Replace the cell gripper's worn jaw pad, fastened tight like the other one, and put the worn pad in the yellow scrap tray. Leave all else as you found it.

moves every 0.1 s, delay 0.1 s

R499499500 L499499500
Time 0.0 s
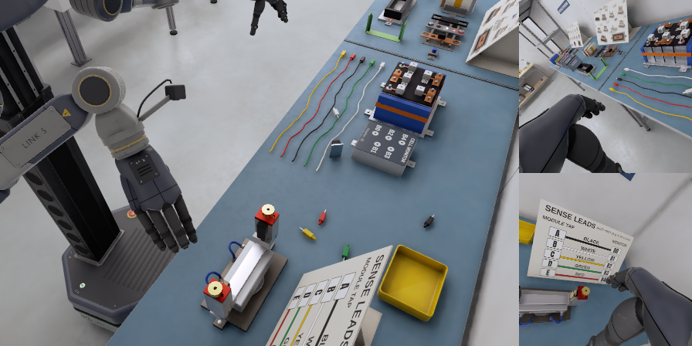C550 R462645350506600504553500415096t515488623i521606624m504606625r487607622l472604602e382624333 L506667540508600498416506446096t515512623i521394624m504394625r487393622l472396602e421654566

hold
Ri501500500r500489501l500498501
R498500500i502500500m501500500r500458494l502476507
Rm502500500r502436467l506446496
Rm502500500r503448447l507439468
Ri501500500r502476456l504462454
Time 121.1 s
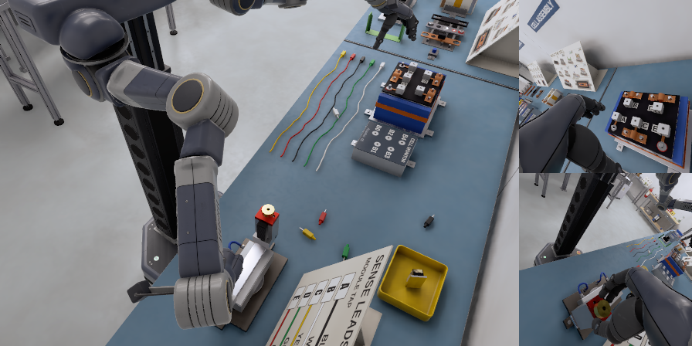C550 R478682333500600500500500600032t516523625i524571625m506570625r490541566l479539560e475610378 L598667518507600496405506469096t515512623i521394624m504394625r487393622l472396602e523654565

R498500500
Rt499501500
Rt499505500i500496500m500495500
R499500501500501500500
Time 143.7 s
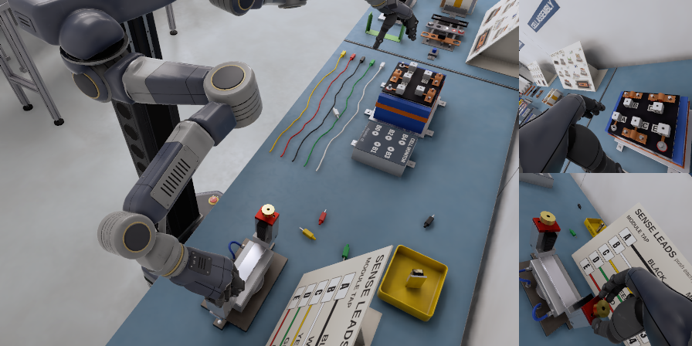C550 R478682333500600499600500507032t516523625i524570625m507571625r490540566l479539559e486617392 L598667518507600496405506469096t515512623i521394624m504394625r487393622l472396602e523654565

R498500501501449500500e477476472
R499498500500449500500e481485478
R499498500500452500500e487496484
R499500500500459500500e492502489
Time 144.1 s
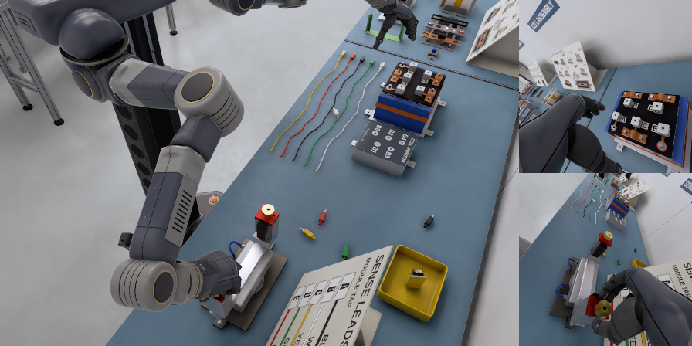C550 R478683333500600500565500576032t516523625i524570625m507571625r490540566l479539559e477610380 L598667518507600496405506469096t515512623i521394624m504394625r487393622l472396602e523654565

R499500500500469500500e495502493
R499499500500484500500
hold
R498500501
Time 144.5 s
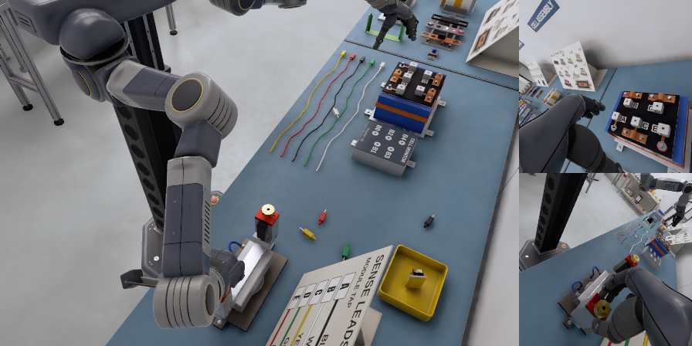C550 R478682333500600500523500597032t516523625i524570625m507571625r490540566l479539559e475610377 L598667518507600496405506469096t515512623i521394624m504394625r487393622l472396602e523654565

hold
Rt499506500i500496500m500495500
hold
Rt500506500i500496500m500495500
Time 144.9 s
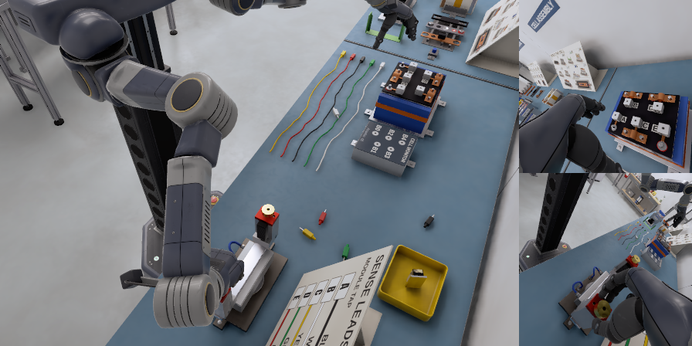C550 R477683333500600500523500597030t515524625i524569625m507570625r490540566l479539559e475610377 L598667518507600496405506469096t515512623i521394624m504394625r487393622l472396602e523654565

R499500500500501500500t500501499i500496500m500495500
Ri500496500m500498500
Ri500496500m500500499
R499499501500501500500t501508498i499498499m499496498
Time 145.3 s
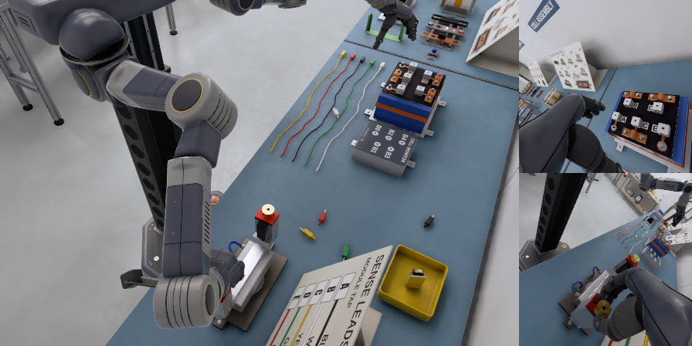C550 R478683333500600500524500597023t515527624i524564625m507565626r490540566l479539559e475610377 L598667518507600496405506469096t515512623i521394624m504394625r487393622l472396602e523654565

Rt502520495i499493498m499491497r500501498l500500498
R499500500500503500500t502523493i498492497m499489496r500500497
R499499500500510500500t502520494m500492497l501500497
R499499501500520500500t502521493i498491497m500491496r500500497e497491499
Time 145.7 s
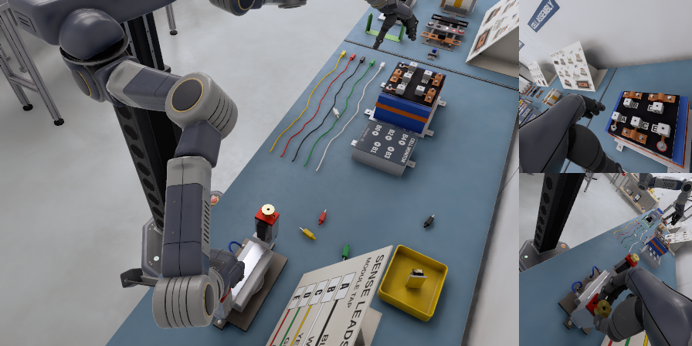C550 R478683333500600500526500596020t515529624i524563625m506564625r490540564l479540558e475610377 L598667517507600496405506469096t515512623i521394624m504394625r487393622l472396602e523654565

R499500501500534500500r500500497l501501498
R499499501500546499500l500500498e500481508
R499499501500551499500t502522493m500490497r500500497l500500498
R499500501500551500500t502525491i499489496m500489496l500500498
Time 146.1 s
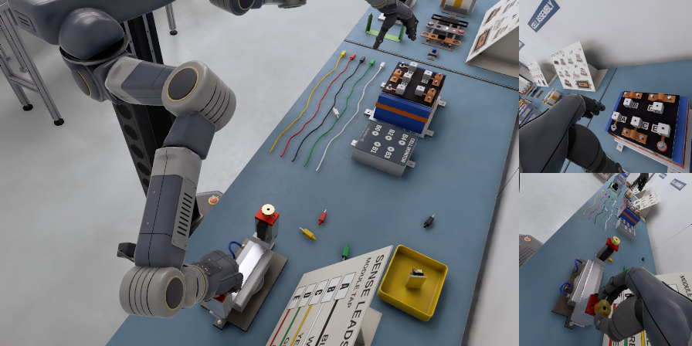C550 R478683333500600500569500572019t515529624i523563625m506564625r490540561l479540555e474604379 L598667517507600496405506469096t515512623i521394624m504394625r487393622l472396602e523654565

R499499500500551500500t503528490i498487496m499487495r500501497l500501498e514491525
R499500501500551500500t504529488i498487495m499486494l500501498e520500532
R499500500500550500500r500501498l500501498
R499499500500550501500r500501498
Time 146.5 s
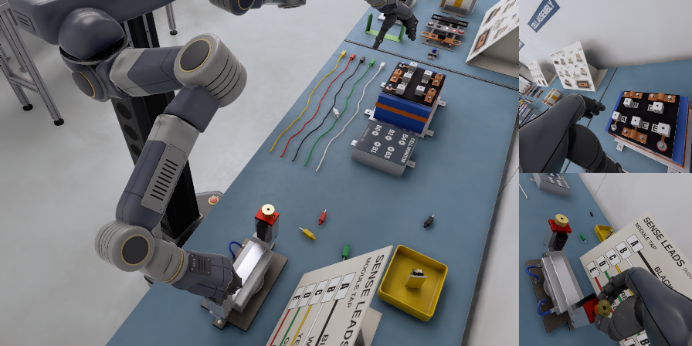C550 R478683333500600501600500501019t514530624i524563625m506564625r490541558l479541553e480600390 L598667518507600496405506469096t515512623i521394624m504394625r487393622l472396602e523654565

R499500500500551501500i498486495l500501499e521506549
R499500500499550500500
R498499500499545500500t504528489r499502499
R498499500500540500500
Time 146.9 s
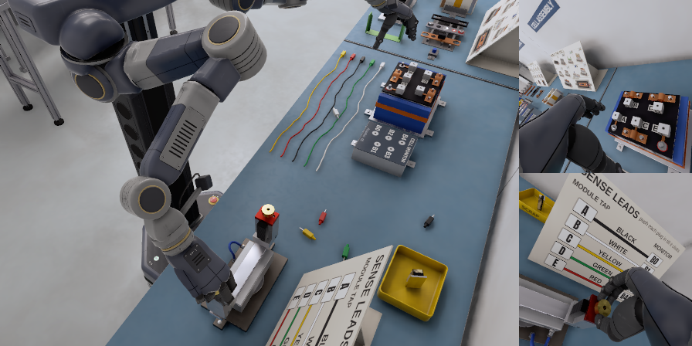C550 R478683333500600500571500430018t514530624i524563625m506564625r490541556l478542551e488601410 L598667518507600496405506469096t515512623i521394624m504394625r487393622l472396602e523654565

R498500500500536501500e506509536
R498500500500532501500
R498499500500529500500t505525491i497487496
R498499500500529500500t506528489i497486495m500485493
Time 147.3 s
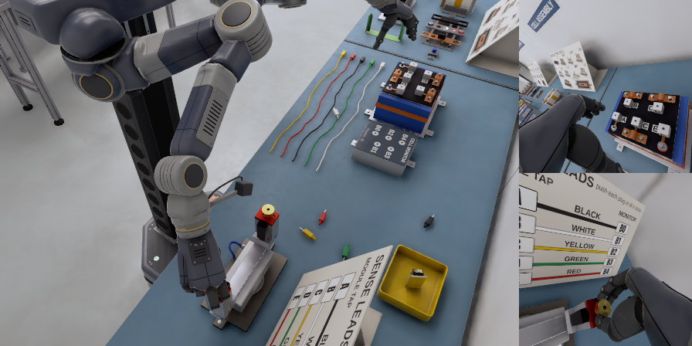C550 R478683333500600500523500403018t513530624i524563625m506565625r490543556l478542551e491603426 L598667518507600496405506469096t515512623i521394624m504394625r487393622l472396602e523654565

R497500500500529500500e506531520
R497499500500529500500t507528489e507547516
R497499500500521500500t508528489
hold
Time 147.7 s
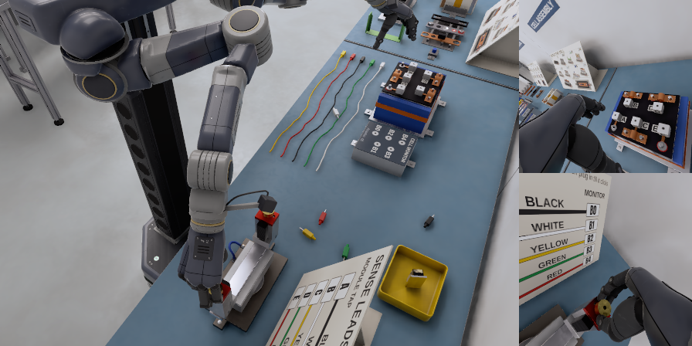C550 R478683333500600500480500402018t511531623i524563625m507565625r490543556l478542551e493615434 L598667518507600496405506469096t515512623i521394624m504394625r487393622l472396602e523654565

R496499500501503500500t511528489m498483493
hold
hold
R496499500501514499500t512528489
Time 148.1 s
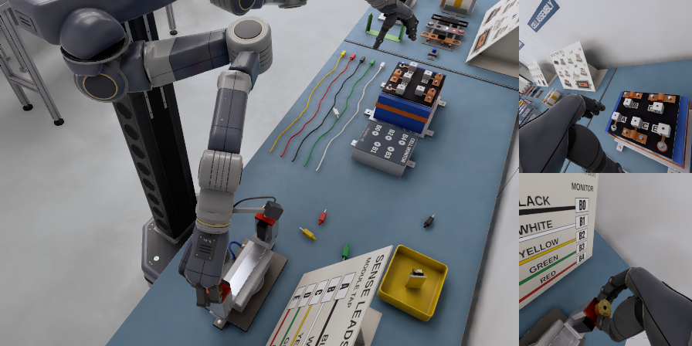C550 R478683333500600499473499404018t511530623i524562625m506565625r490543556l478542551e493618435 L598667518507600496405506469096t515512623i521394624m504394625r487393622l472396602e523654565

R496499500501526499500
R496499500500526500500
R496499501500521500500
R496499501501513500500t514529489e501504493
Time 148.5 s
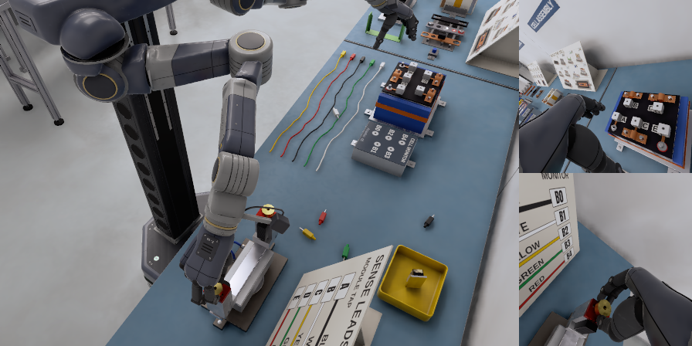C550 R478683333500600499448499415018t511530623i525562625m506565625r490543556l478542551e493627435 L598667518507600496405506469096t515512623i521394624m504394625r487393622l472396602e523654565

Re500498494
hold
R496500501501502499500t516529488i496486494
hold
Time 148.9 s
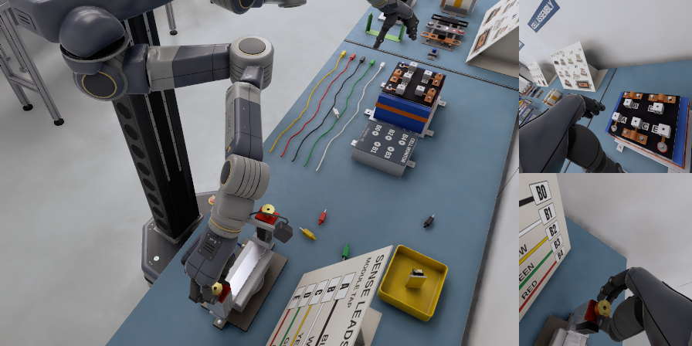C550 R478683333499600499440499420018t510530624i525562625m506565625r490543556l478542551e493627434 L598667517507600496405506470096t515512623i521394624m504394625r487393622l472396602e522653565

R496499501t513523492i497490496m499487494
Rt504508498i499496499m500495498
Rt500499500i501500500m500501500
Rt500498500i501502500m500502500
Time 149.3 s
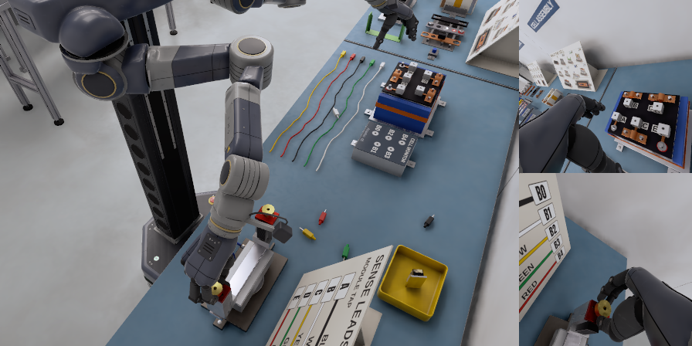C550 R478683333500600499439499421020t510529624i525562625m506566625r490543556l478542551e493628434 L598667518507600496405506469096t515512623i521394624m504394625r487393622l472396602e522653565

Rt500497500i500503500m500503500
Rt500497500i500504500m500504500
R499500500t502488500i500513500m500511500r500498504l501498503
R500495500t504482500i499521500m500518500r500499504l500499503
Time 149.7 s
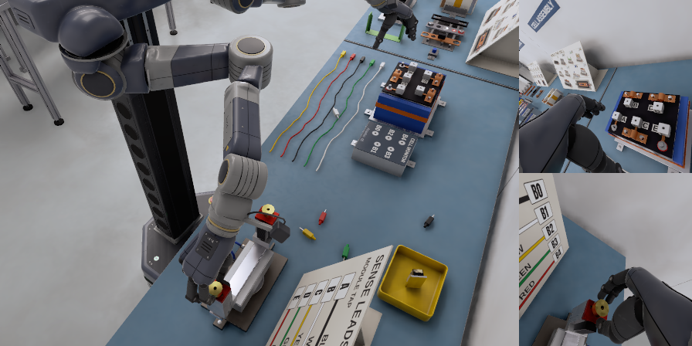C550 R477682333500600499438500421028t510525624i525567625m506570625r490543556l478542551e493627433 L598667518507600496405506469096t515512623i521394624m504394625r487393622l472396602e522653565

R499489500t504476501i499525501m500524500r500498507l501498505
R498481501t503482500i499518500l500499503
R497474502499499500500i499509500r500500504l500500502
R494471508495494498500r500500502l500500502e497483518
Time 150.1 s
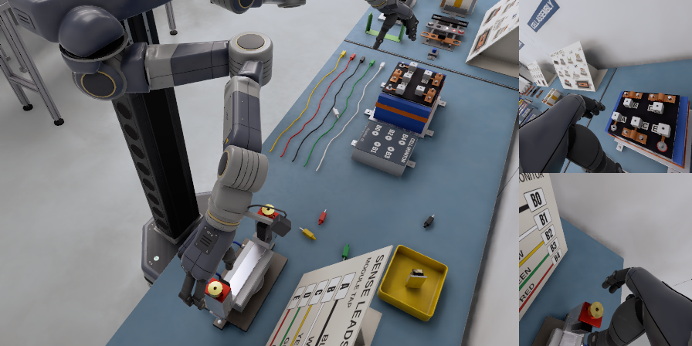C550 R477676334500600499438499421077t514501624i524593626m506594626r490540563l478540556e494625434 L598667518507600496405506469096t515512623i521394624m504394625r487393622l472396602e522653565

R490472515490488496500r500500502
R485474524484481495500r500500502
R481475530480477494500r500500502l501500502
R478479530481479494500e478494552
